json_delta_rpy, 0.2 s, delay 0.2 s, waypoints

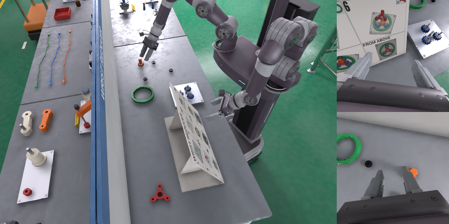R 428 -508 94, 61 8 -79, 12 -99 0, 44. L 357 92 112, 44 -56 -71, -78 -62 1, 94. Base. Camera 873 603 974, -30 -56 -77, -85 52 -4

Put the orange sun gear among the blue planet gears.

{"right": {"position": {"x": 16.0, "y": -47.0, "z": -12.0}, "rotation": {"roll": 0.7, "pitch": -5.6, "yaw": -7.0}}, "left": {"position": {"x": 0.0, "y": 0.7, "z": 0.3}, "rotation": {"roll": 0.0, "pitch": 0.1, "yaw": -0.9}}}
